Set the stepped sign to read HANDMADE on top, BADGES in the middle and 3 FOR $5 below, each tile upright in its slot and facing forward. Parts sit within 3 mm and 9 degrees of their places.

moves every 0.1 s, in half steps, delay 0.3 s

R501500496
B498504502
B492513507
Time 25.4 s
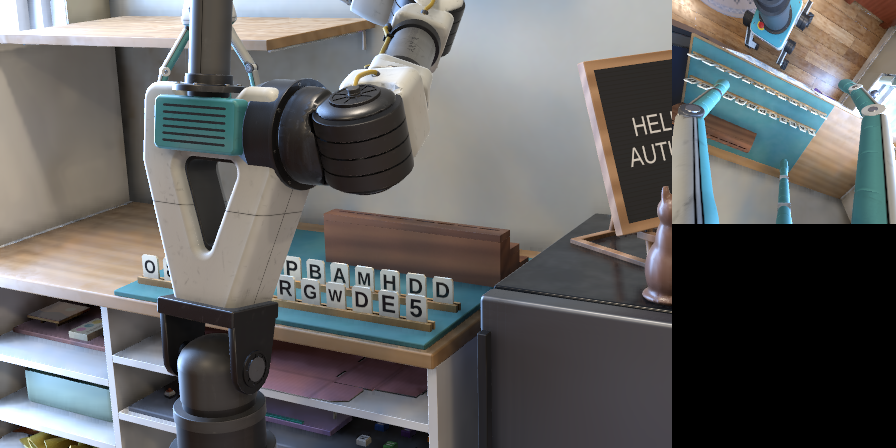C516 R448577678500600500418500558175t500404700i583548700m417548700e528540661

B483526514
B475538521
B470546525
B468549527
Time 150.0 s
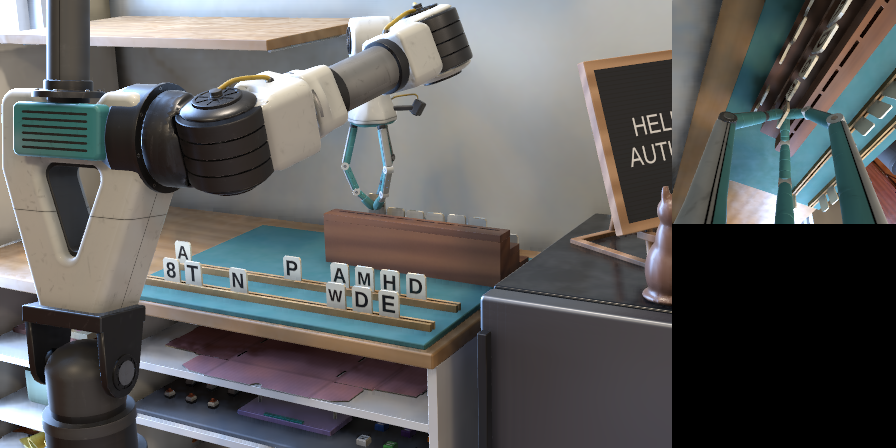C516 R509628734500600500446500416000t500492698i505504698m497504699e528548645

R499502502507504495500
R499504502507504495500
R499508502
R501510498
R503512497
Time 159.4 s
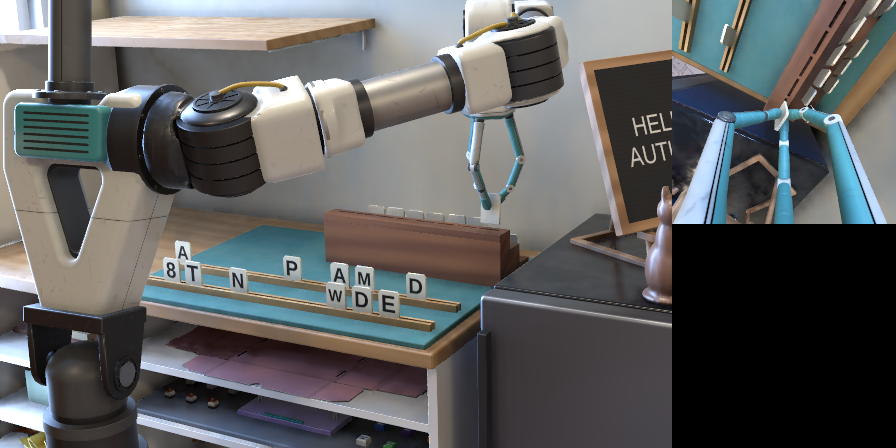C516 R555619696501600501554498584000t500491698i503503699m496503699e553550604

R500512497
R500512497
R500512497
R500512497
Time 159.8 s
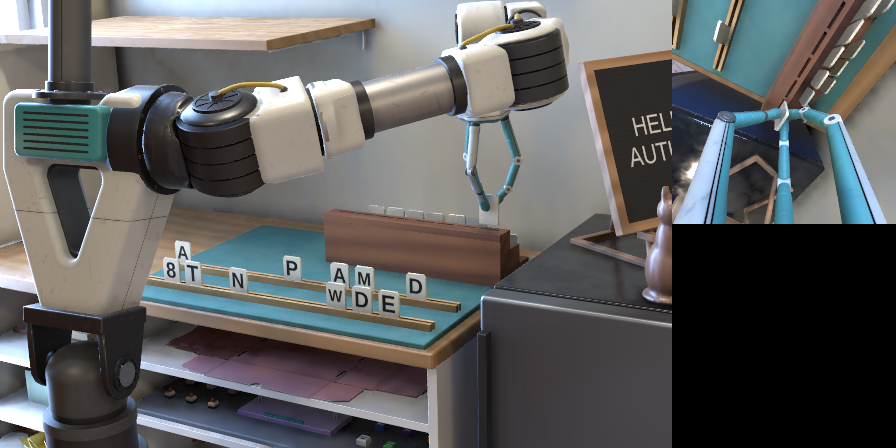C516 R554620697505600507553492585000t500491698i503503699m496503699e554551600

R500512497
R500512497
R500512497
R500512497
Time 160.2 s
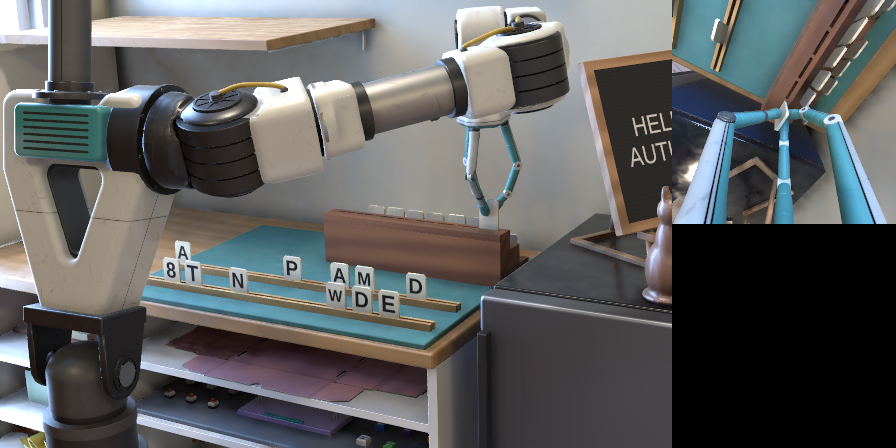C516 R554622697505600507553492585000t500491698i503503699m496503699e554551600

R500510497t500508498i490494496m510494496
Rt500501500i500500501m500500501
R500504497t500499500i501500500m499500500
Rt500499499i501500499m499500499
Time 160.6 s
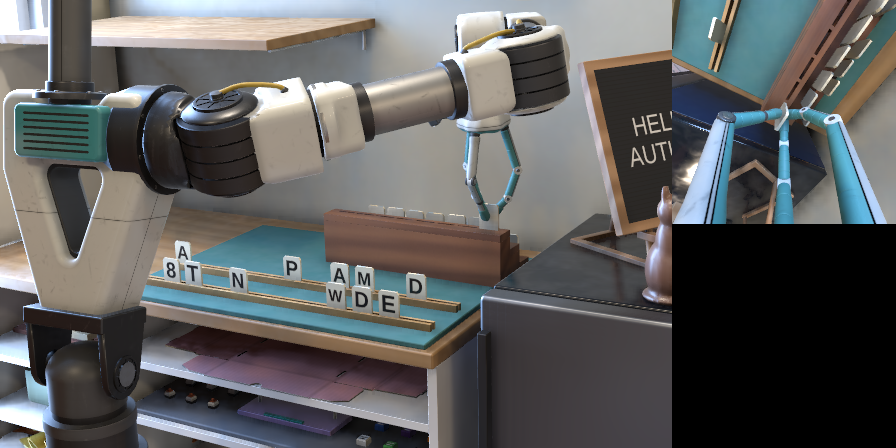C516 R554624697505600507553492585000t500491698i503503699m496503699e554552600

Rt500498499i502500499m498500499
Rt500498500i502501500m498501500
Rt500497500i503502500m497501500
Ri502501500m498501500
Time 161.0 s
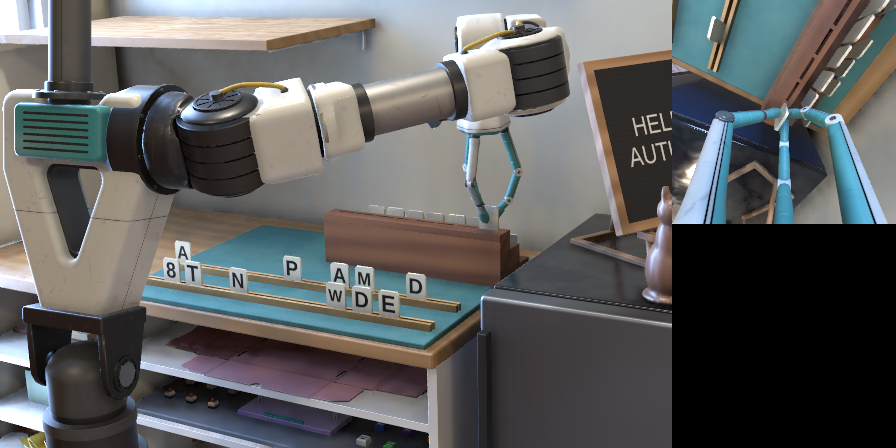C516 R554625697505600507553492585004t500489698i505504699m494504699e554553600

Rt500499501i505502500m496502500
Ri504502500m497502500
hold
Rm499501500
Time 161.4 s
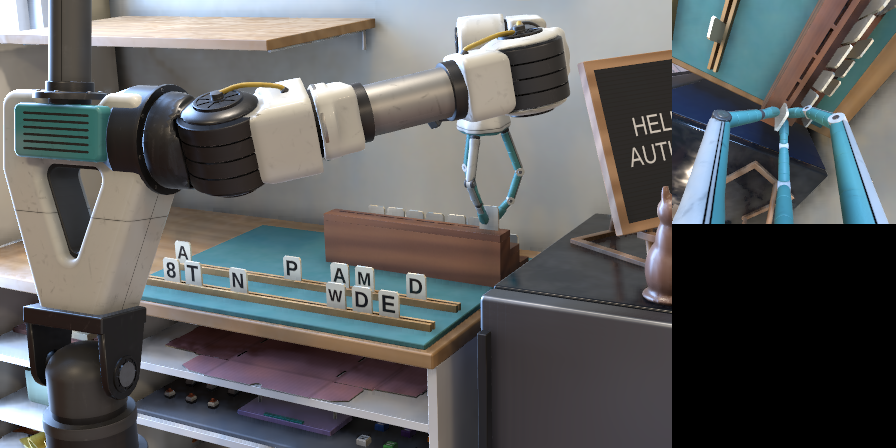C516 R554625697505600507553492585010t500486698i508505699m491505699e554553600

Ri501500500
hold
hold
hold
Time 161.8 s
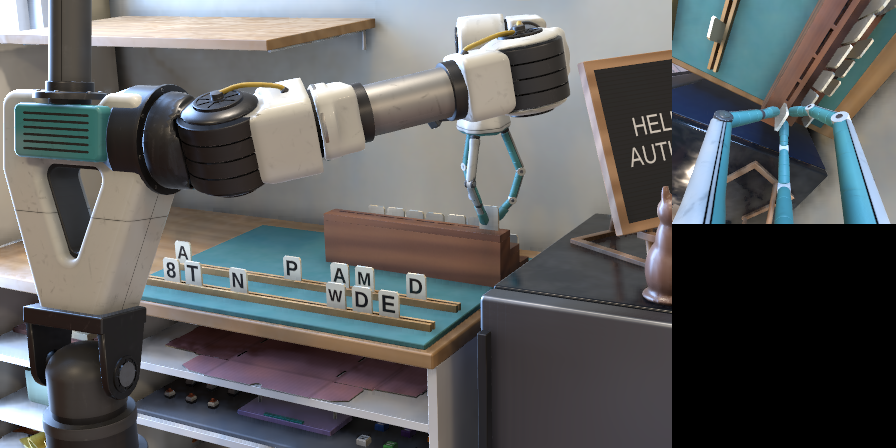C516 R554625697505600507553492585015t500486699i512507699m488507699e554553600

R501498498
R501486498
R501470498t500497500i502501500m497502500
R498450499
R496440499500502500500i502501500
R482450500503512500500
R462468505508524499500e494482510
R434484510517542501500
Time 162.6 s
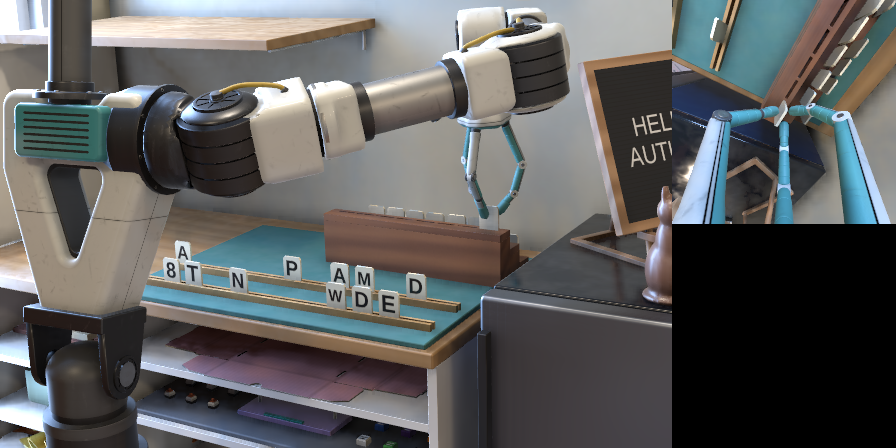C516 R555621697505600507553492585020t500483699i514508699m486508699e554551600

R406494515523560504500
R375500521532580509500
R352502527537594512500
R338500531540602521500e490488531
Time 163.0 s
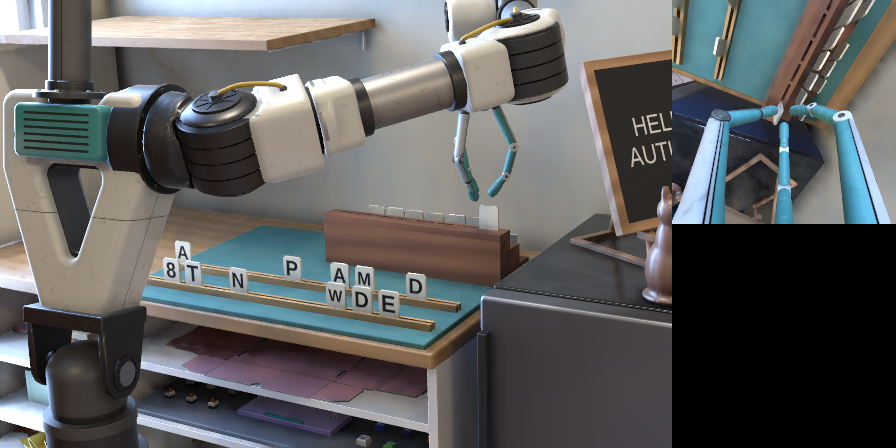C516 R550614698506599510562488578021t500483699i515508699m485509699e553548600

R331500530541604526500e483482548
R331502530540606533500e477478562
R330502532538604539500
R331500533534604544500
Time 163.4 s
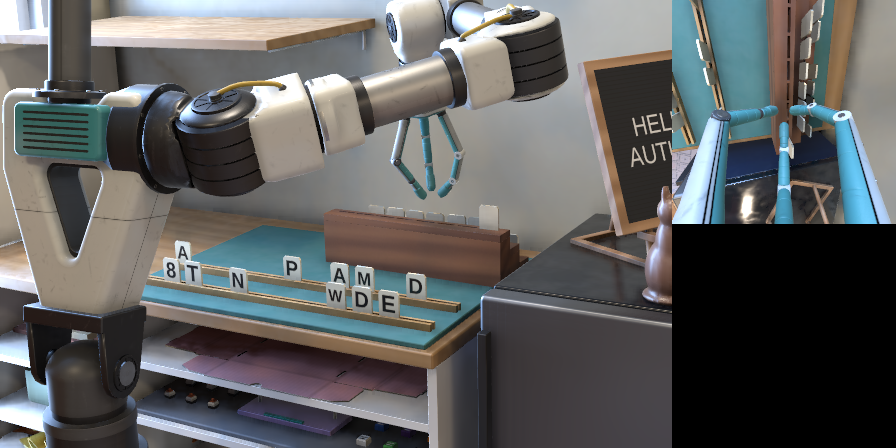C516 R528614704510596525591481537021t500483699i515508699m485509699e553547600

R331502533530602549500
R331502536526600553500
R331502536522600558500e434494619
R333502534517600561500e425498620
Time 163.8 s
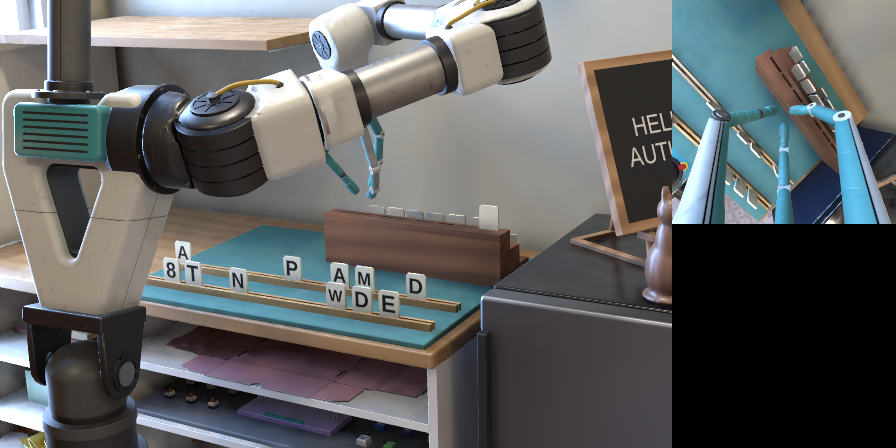C516 R501614710511591539598498478021t500483699i515508699m485509699e549543610

R334502536511598564500e417504618
R336512537506598565500e412518617
R336524537502598567500e408530613
R339550537496596567500e405552611
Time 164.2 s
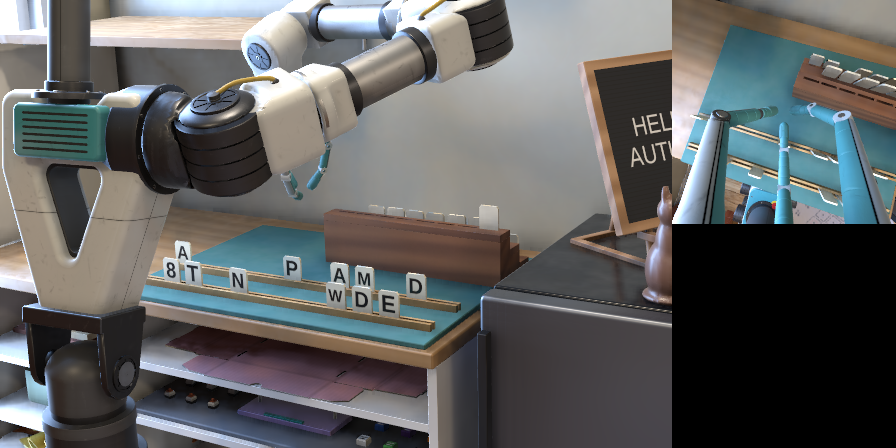C516 R473614717508589546567529432021t500483699i515508699m485509699e539540629

R346570538493592565500
R364584532491582558500
R387584525491568548500
R416568516493550536500
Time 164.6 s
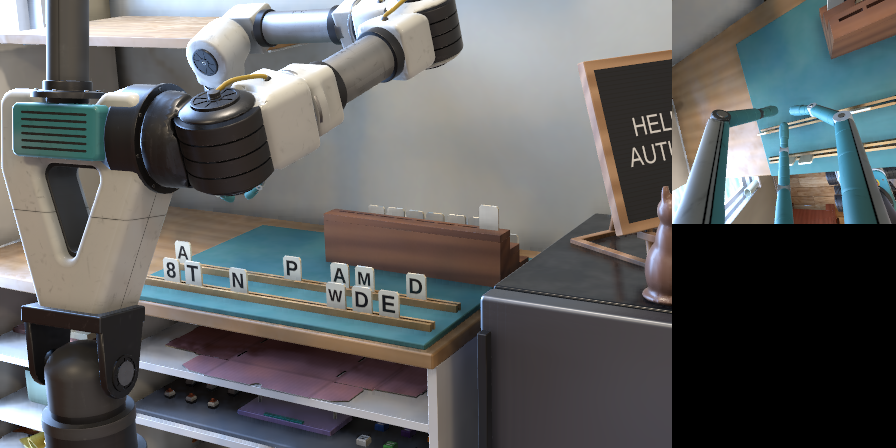C516 R446618724500590545508544411021t500483699i515508699m485509699e524543647

R445548509495534525500
R471526504
hold
hold
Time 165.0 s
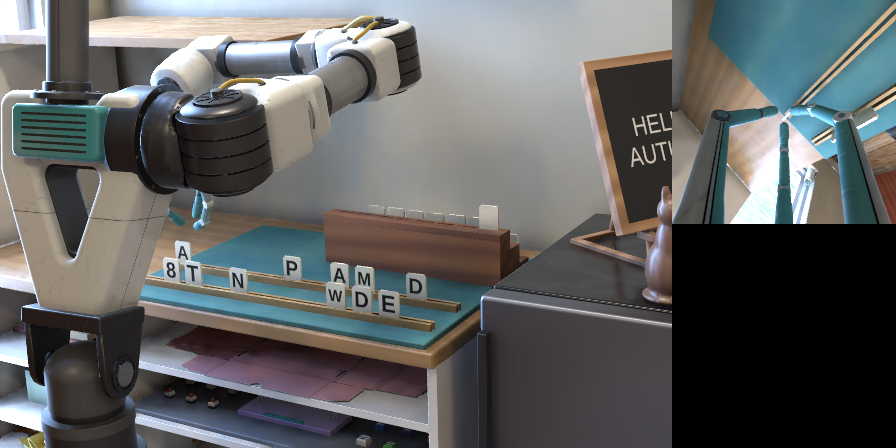C516 R425631729492591541460535415021t500483699i515508699m485509699e511554659

R500500497502502501500
hold
hold
R501500496500500500500
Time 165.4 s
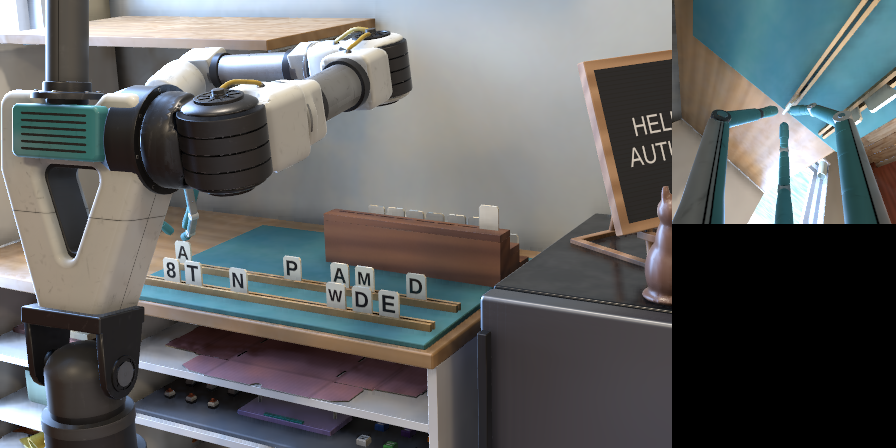C516 R421634729490591541452531418021t500483699i515508699m485509699e509557661

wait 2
R503510500496500502500
R503520503491500505500
R505532504485500508500
R503540503483500511500
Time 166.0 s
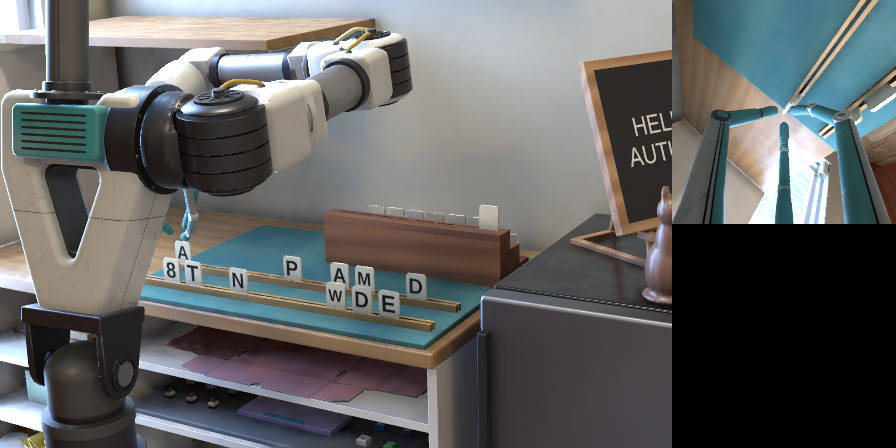C516 R421634729490591541451531419021t500483699i515508699m485509699e509557661

R503540503483500511500
R502538501485500511500t500502500i498499500m502499500
R501528498488500508500t500505500i496498500m503498500
R500520497m503498500
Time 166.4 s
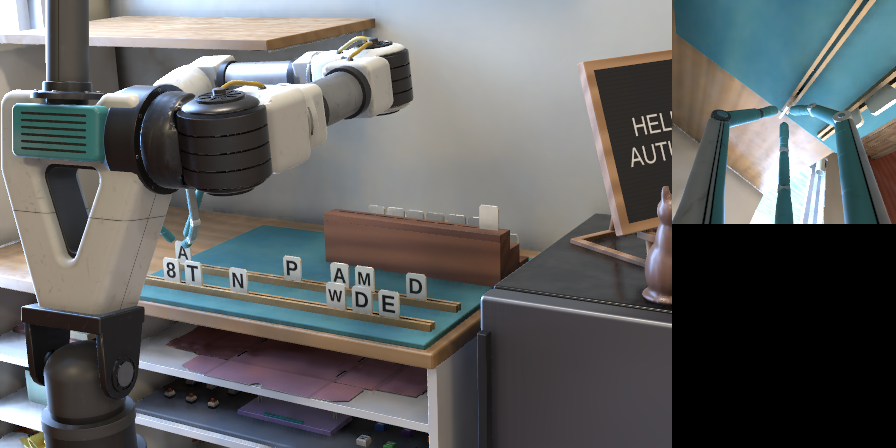C516 R421639730487593535450524417021t500483699i515508699m485509699e510562661

R500510497495500503500t500505500i496498500m503498500
Rt500505500i496498500m503498500
Ri496498500m503498500
Rt500505500i496498500m503498500
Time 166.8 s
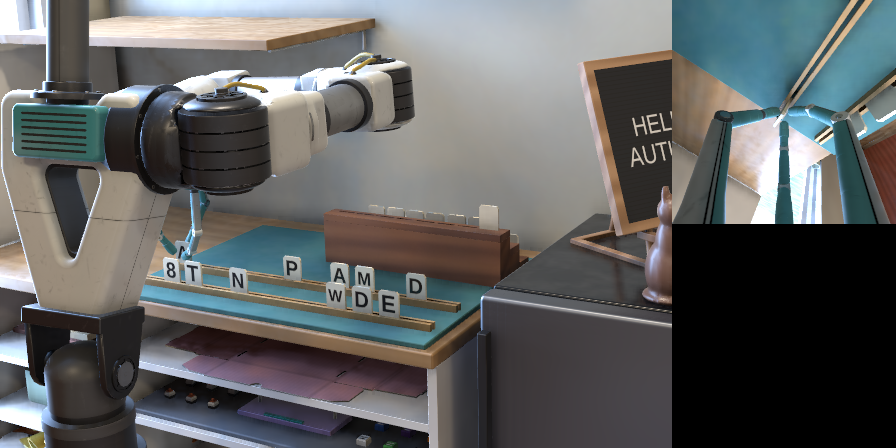C516 R421644730483595527449515415014t500487699i511507699m488507699e510567661

Rt500499500i496497500m504498500
Ri496497500m504498500
R503494497i495496499m499500500
R503488497t500509497i493495496m505496497
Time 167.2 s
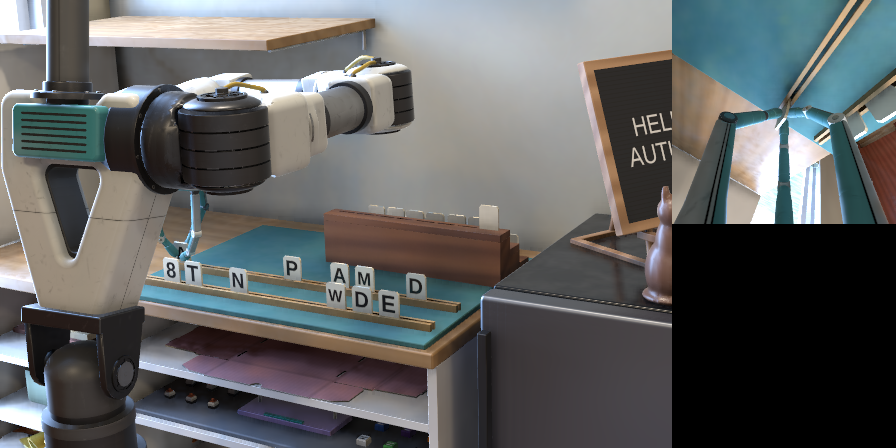C516 R421645730482595526449513415007t500491700i508505700m491505699e510568661

R503480497t500515495i487492493m513492494
R500476494503500500500t500520493i481488490m520489491
R496478492511500493500t500518493
R494482485520498488500i482487490
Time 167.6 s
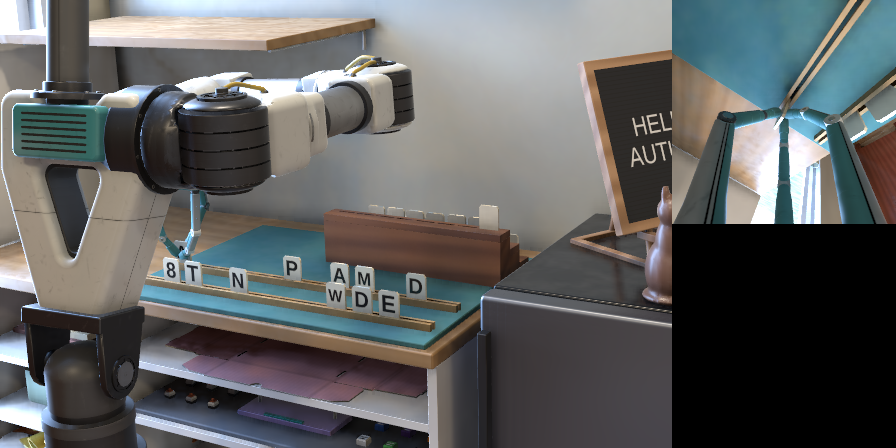C516 R421644730482595526449513415003t500489700i504503700m493504699e510568661

R500476479518492484500e493462502
R512462471514484483500t500516494e501456496
R529432453509470476500
R545408434509454468500
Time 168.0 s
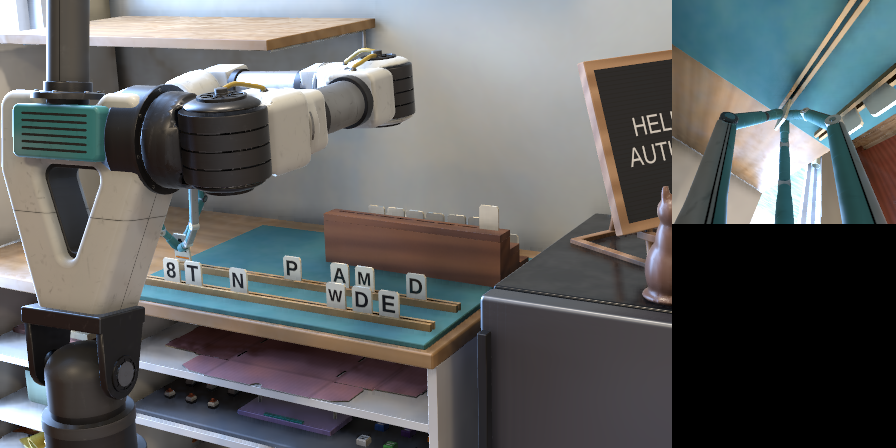C516 R421641729484594530449519416000t500493699i503504699m495504698e510565661

R564394408506434455500
R580398389505418444500
R595424381502408439500
R603454383496402436500
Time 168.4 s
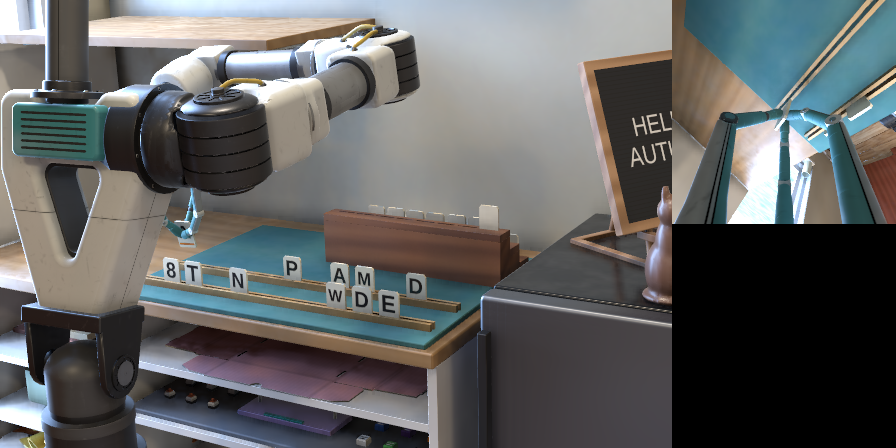C516 R425632723491593536465530411000t500493699i503504699m495504698e513554659

R616480393490398437500e556456430
R624494405483398436500
R632498420476396441500
R641498435471396444500
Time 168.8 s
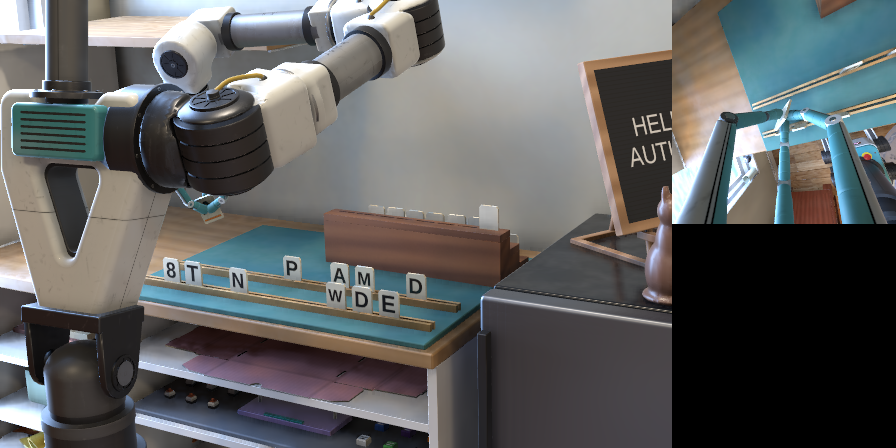C516 R440618706503593537520536409000t500493699i503504699m495504698e522540648

R652498453463396451500
R661500470459396455500e567514408
R671500489454396461500
R675500503450398466500
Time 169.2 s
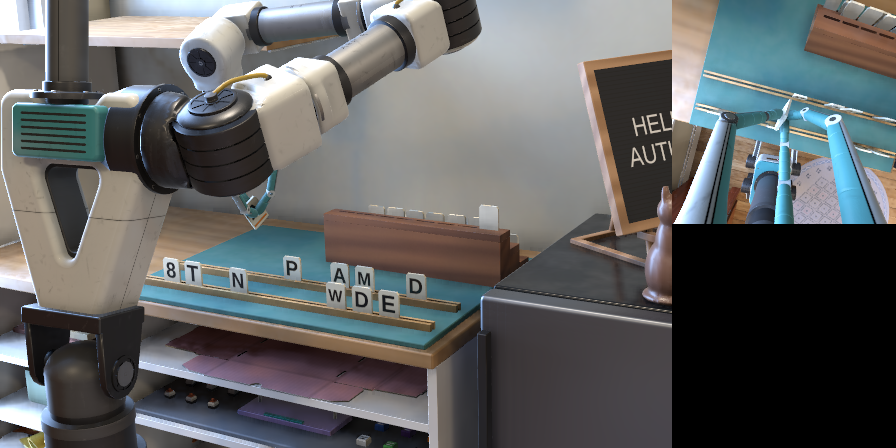C516 R461617692514593532576511435000t500493699i503504699m495504698e533536634

R680500518447398473500
R684500529443400481500
R688500540442402488500
R690500547443404494500e497518519
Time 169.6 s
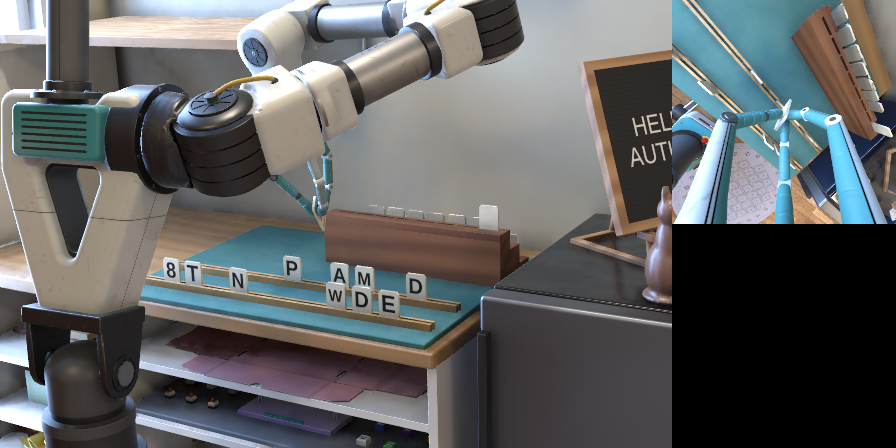C516 R488617689521596520597481489000t500493699i503504699m495504698e544539619

R680500550446410499500e486512538
R663500548451418503500e476510556
R634500539459434505500e472510565
R598502530469450503500
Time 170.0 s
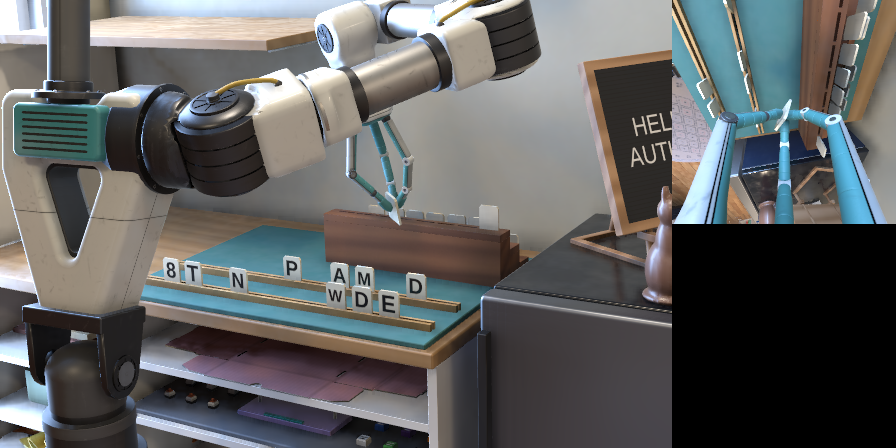C516 R519617694523597501586479547000t500493699i503504699m495504698e547543614

R560504519480468502500
R530510507
R512512502
R504510498
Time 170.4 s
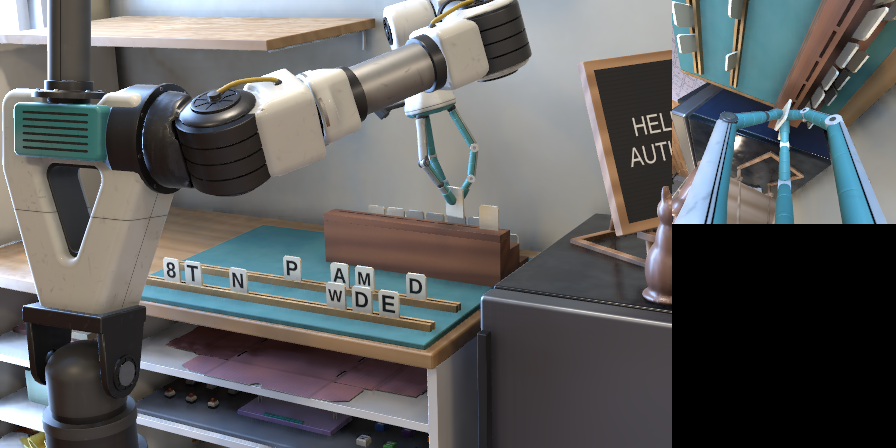C516 R542617700523596485560498580000t500493699i503504699m495504698e544544621

R501506498
hold
hold
hold
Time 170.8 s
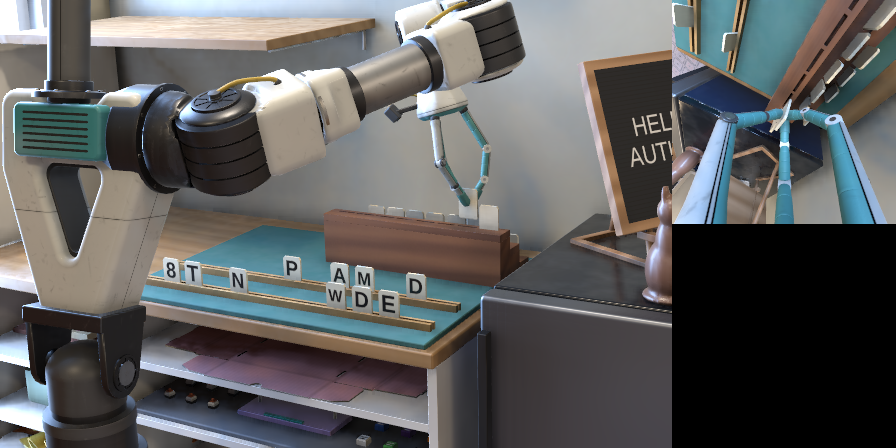C516 R546619701524595482554502584000t500493699i503504699m495504698e543544623

R500502497502498501500
R498506499499498504500
R498510499496496505500
R498512499496498505500
R498512499
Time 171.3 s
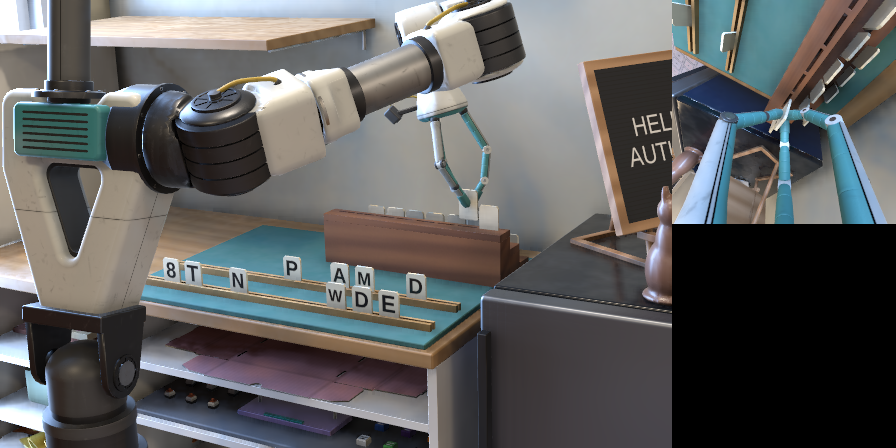C516 R546619701524596483554502584000t500493699i503504699m495504698e543545623

R500512497
R500512497
R501514496i483486491
R501514496
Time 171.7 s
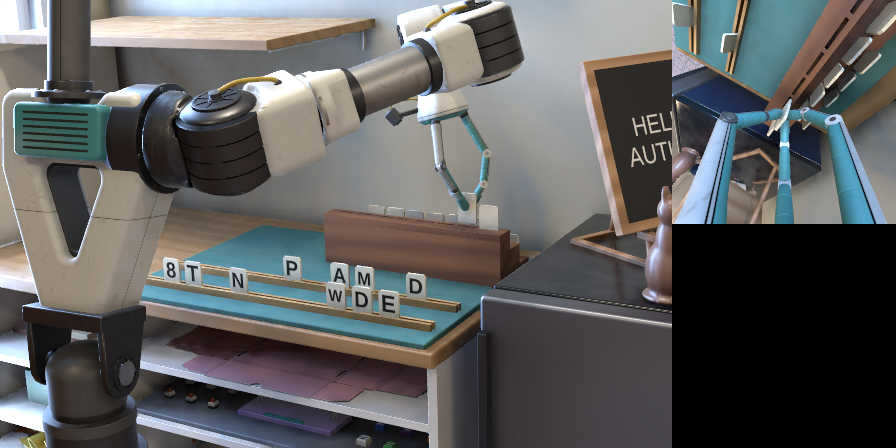C516 R546621702522596481553505585000t500493699i503504699m495504698e543546624

R501514496
R500512497
R500512497
R500510497t500508497i491493496m509494496
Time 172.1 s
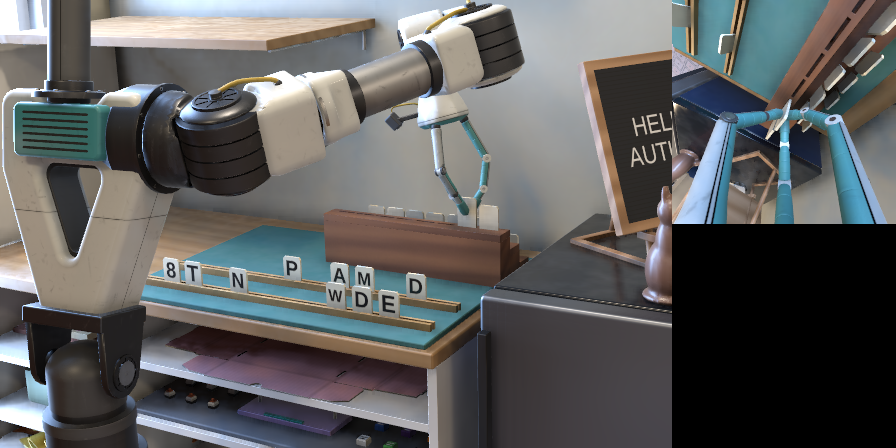C516 R546623702522596481553505585000t500493699i503504699m495504698e543547625

Rt500501500i500500501m500500501
Rt500499500i501500500m499500500
Rt500499500i501501500m499501500
Rt500498499i502500499m499501499
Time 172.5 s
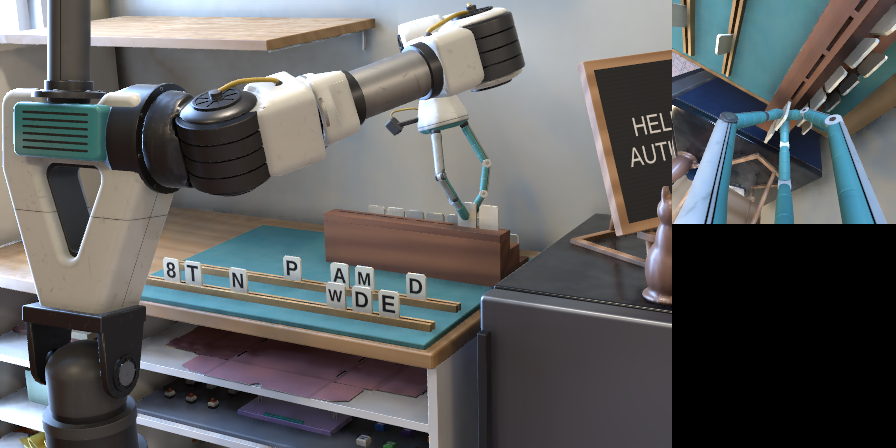C516 R546625702522596481553505585000t500492699i503504699m495504698e543548625

Rt500498500i503501500m498501500
Rt500495500i507502500m496501500
Ri507502500
Rt500498500m497501500
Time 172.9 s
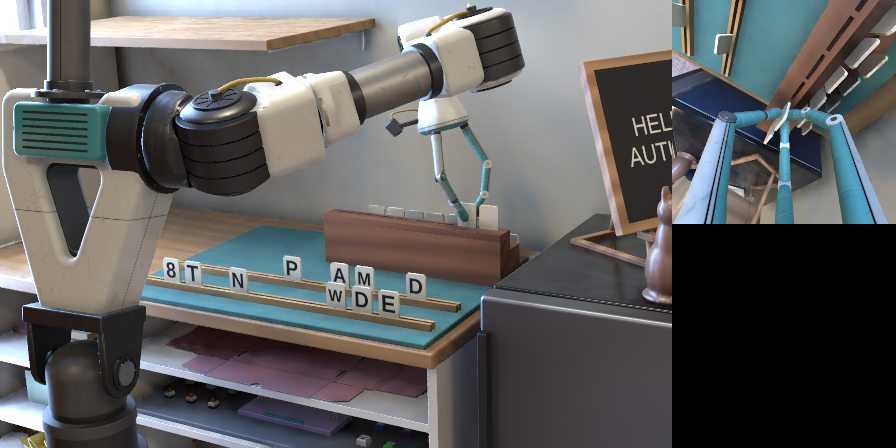C516 R546625702522596481553505585005t500490699i505506699m493506699e543548625

Ri502500500
hold
Rm499500501
hold
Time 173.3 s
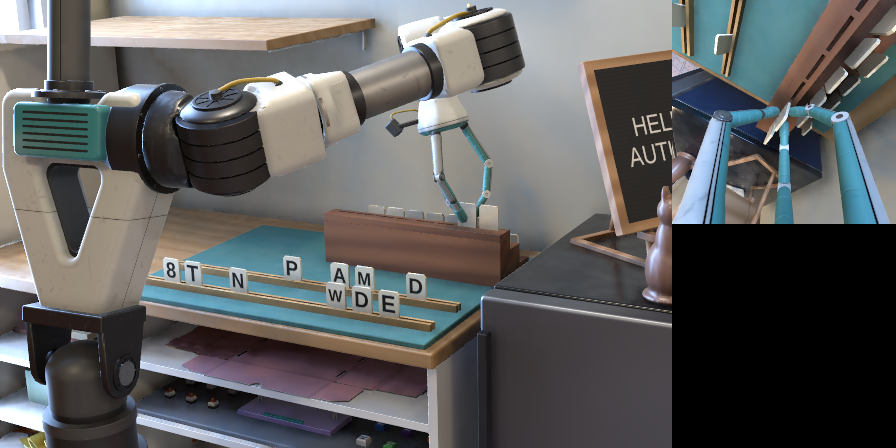C516 R546625702522596481553505585015t500485699i512508699m489507699e543548625

hold
R501500498
R501498498
R501486498
R500470497t500497501i502501501m498501500
R495444493
R485426487t500498500i502501500
R458432470502500501500
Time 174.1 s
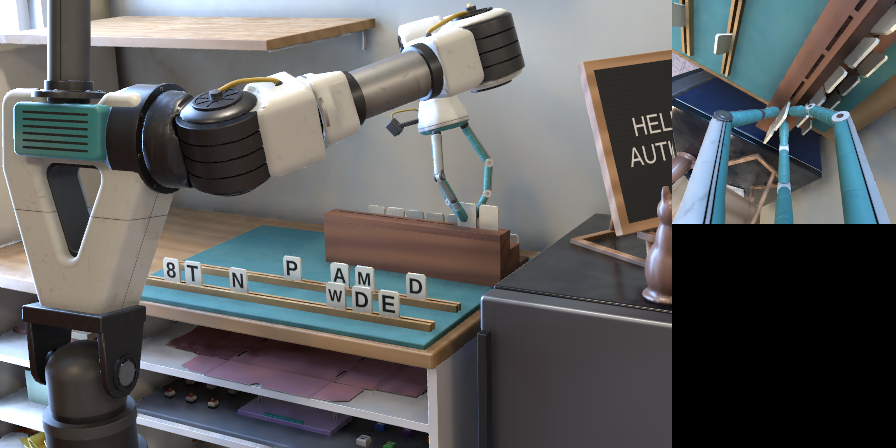C516 R546625702522596481553505585016t500486699i513507699m488507700e543548625

R425452450502500504500
R380476425505500507500e515488463
R344488406506500508500e515490463
R315496394507500511500e512492471
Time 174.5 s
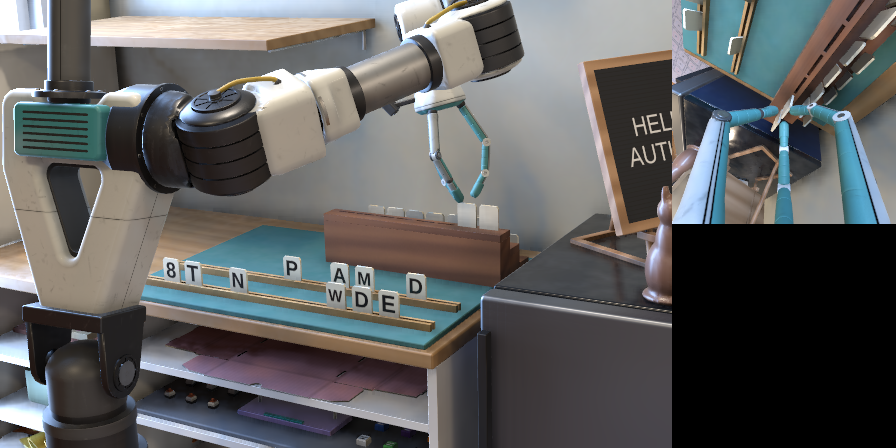C516 R544615700522596482553504585020t500483699i515508699m486508700e543543623

R303498392508500512500
R303500405507500514500
R312502423507500514500
R324502446507500514500e473490551
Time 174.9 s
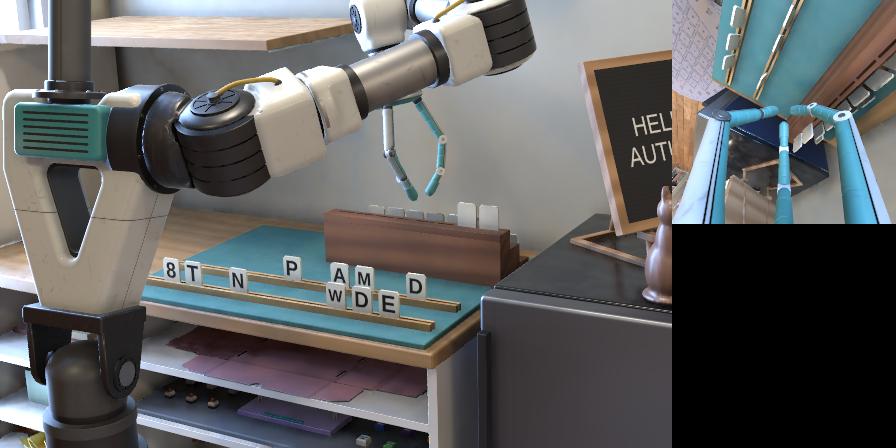C516 R521612688519597485552503585021t500483699i515509699m486508700e546541616

R337506467508500515500
R352520493508500515500
R365540515508500515500
R380568537508500512500
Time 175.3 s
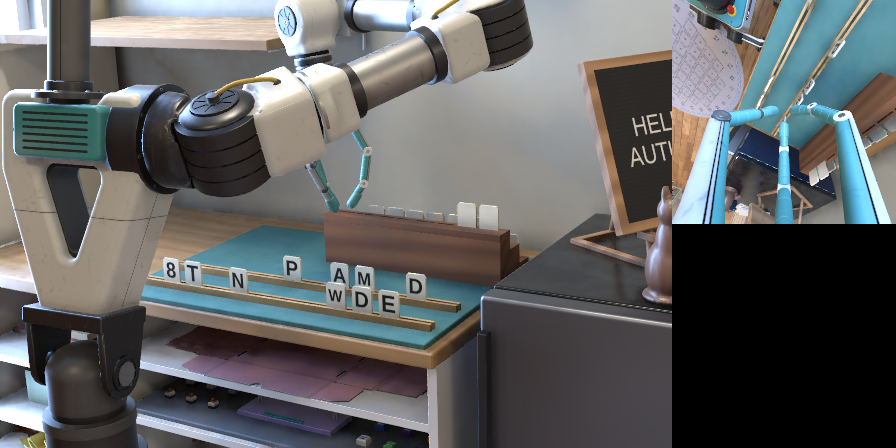C516 R490612675513599490552501586021t500483699i515509699m486508700e544539618

R394590552508500512500e448544593
R411598556508500512500
R429594553509500511500
R451576540
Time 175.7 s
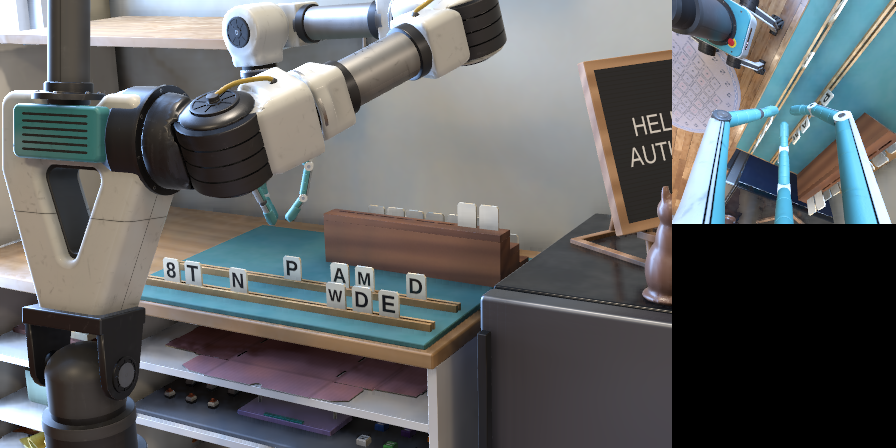C516 R467617677507600495552501586021t500483699i515509699m486508700e537540631

R467554527506500505500
R483530514
hold
hold
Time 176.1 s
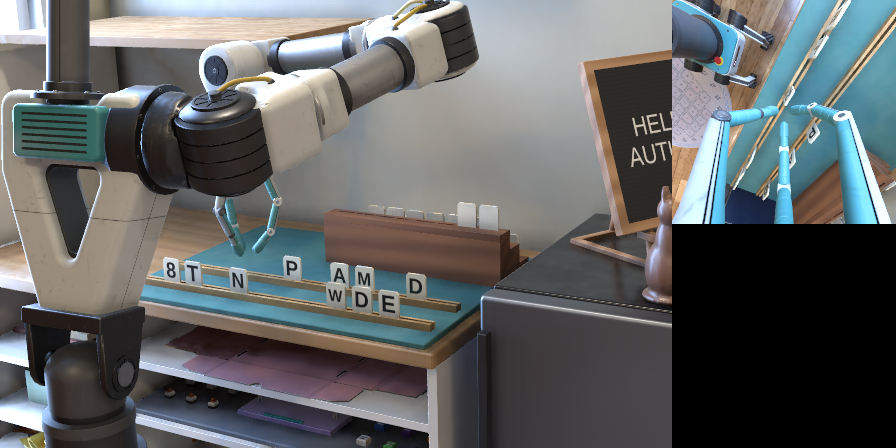C516 R454632686502600499552500586021t500483699i515509699m486508700e530547643

hold
hold
R497514497
R496528499t500502500i498499500m503498500
